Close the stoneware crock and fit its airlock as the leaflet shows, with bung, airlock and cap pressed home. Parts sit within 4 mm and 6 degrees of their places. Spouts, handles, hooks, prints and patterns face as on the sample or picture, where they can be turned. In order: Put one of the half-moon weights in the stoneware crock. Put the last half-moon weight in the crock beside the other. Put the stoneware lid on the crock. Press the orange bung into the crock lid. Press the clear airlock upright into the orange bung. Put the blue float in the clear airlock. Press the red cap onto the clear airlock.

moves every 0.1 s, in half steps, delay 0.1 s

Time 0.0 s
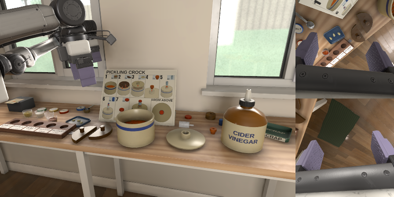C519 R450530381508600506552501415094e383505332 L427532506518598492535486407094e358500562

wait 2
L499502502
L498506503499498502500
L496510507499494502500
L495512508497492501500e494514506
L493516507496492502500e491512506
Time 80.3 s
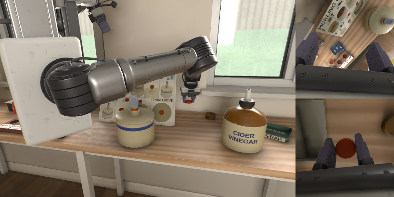C519 R553585491501591542600500498038e537517398 L445493504536593510525500403094e365491532

R463412450493486500500
R452424441493486500500
R441436436493488500500
R429450436494488501500e497434446
R422460436493486500500
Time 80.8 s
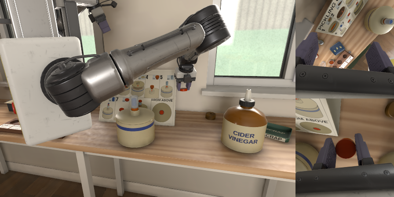C519 R540565476497593536600499510038e539498383 L445493504536593510525500403094e365491532

R414470438493486500500
R407478441493486500500
R402484445493486500500
R400486448493486500500e478454486
R398488452493488500500e473454495
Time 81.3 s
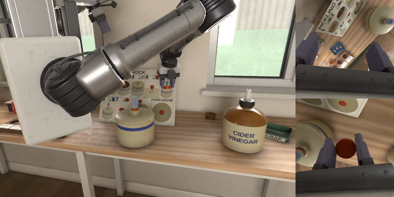C519 R517558461494595530598499522038e536484373 L445493504536593510525500403094e365491532

R396492455493488500500e472456503
R395494460494486498500
R397496465494486498500
R408502470494488498500
R423506475496490500500
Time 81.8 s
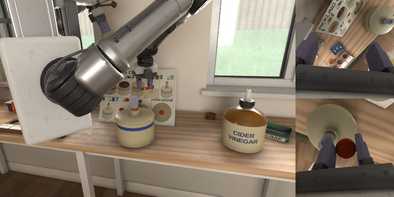C519 R490556450492597524594499533038e528472375 L445493504536593510525500403094e365491532

R447508483497494501500
R466508490497496501500e482488517
R483508496
R496510500
hold
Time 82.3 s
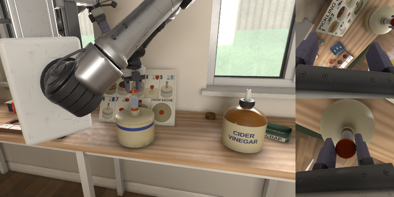C519 R479558446491597521593500537038e522468380 L445493504536593510525500403094e365491532

hold
hold
R500506500
R500510500
R500510500
R498508499
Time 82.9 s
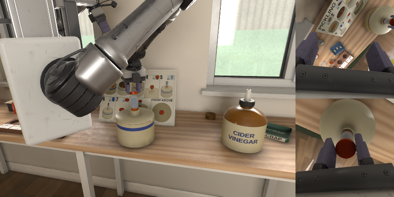C519 R479559447491597521593500537038e522469381 L445493504536593510525500403094e365491532

R500508496
R503506492502500501500
R504504493508500503500
R502504497516500505490
R501504498521500508500
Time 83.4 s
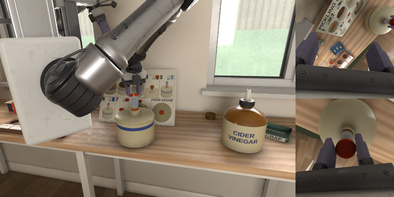C519 R480561445490597524593500537038e523469380 L445493504536593510525500403094e365491532

R500502500522500509500
R500506500521500508500
R500510500519500507500e509506489
R499514502511500505500e507508500
R500518500e506512509
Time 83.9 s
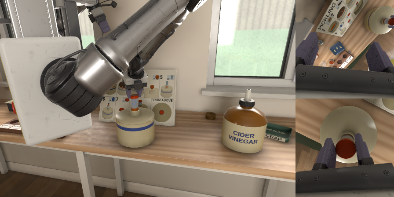C519 R480563445484589542593500537038e526470375 L445493504536593510525500403094e365491532

R498526499e509518515
R498532499e512524519
R500530500e510522518
Re506518513
hold
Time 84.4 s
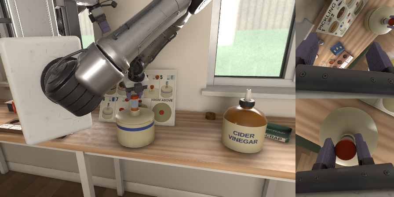C519 R480565445483588544593500537039e527472376 L445493504536593510525500403094e365491533

hold
R500512500
R500508500
R500502500
R500498500
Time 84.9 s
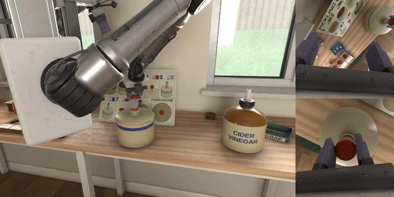C519 R480565445483588543593500537038e527472376 L445493504536593510525500403094e365491532

hold
hold
R498498499500500500516
R498500499
hold
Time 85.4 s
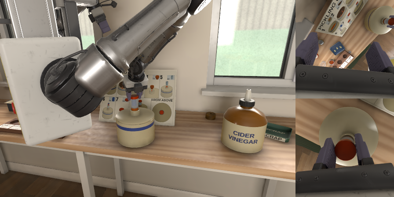C519 R480565445483589543593500537038e527472376 L445493504536593510525500403094e365491532

hold
hold
hold
hold
hold
R503490499
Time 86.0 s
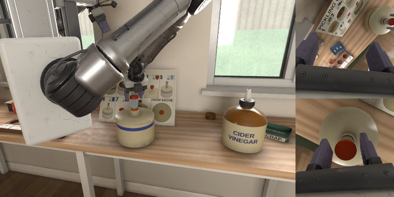C519 R480565445483589543593500537054e527472376 L445493504536593510525500403094e365491532

R507478500500500500540e485476486
R518462497e488472466
R534450495e502486444
R552442493e523510422
R567442491e535528415
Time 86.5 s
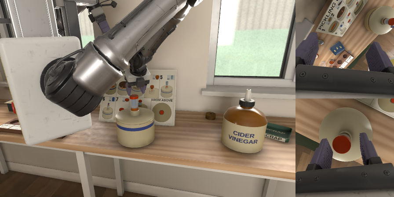C519 R484557445483589543593500537056e526468368 L445493504536593510525500403094e365491532

R570454490e534534424
R565470491e525532442
R549484493e517524461
R532490494
R515496498
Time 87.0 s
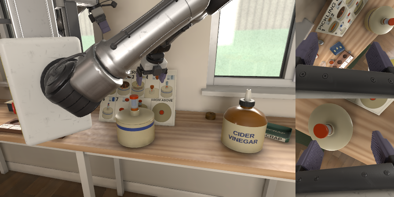C519 R500547442483589543593500537094e533475351 L445493504536593510525500403094e365491532

hold
hold
hold
hold
hold
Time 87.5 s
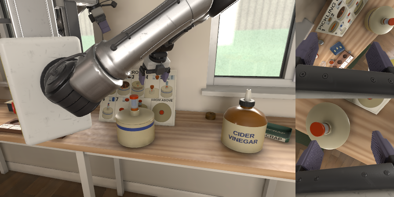C519 R502546442483589543593500537094e534476349 L445493504536593510525500403094e365491532

hold
hold
hold
hold
hold
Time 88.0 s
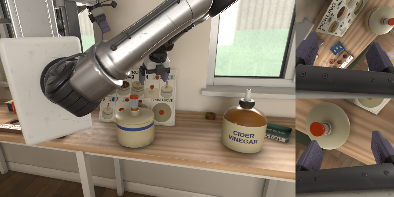C519 R502546442483589543593500537094e534476350 L445493504536593510525500403094e365491532

done
